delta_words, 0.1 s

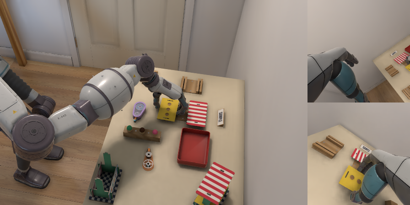R 84 1061 894, 0 100 0, 98 0 -19, 69, tips 22 13 153, 30 102 155, 6 102 155. L 83 622 1238, 0 100 0, -97 0 25, 119, tips 22 14 152, 30 -130 154, 6 -130 154. Base. Camera 1885, 2 76 65, 100 -2 0

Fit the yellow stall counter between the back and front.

R up 3 close 15t500504500i500499500m500498500 L right 0 B500500500
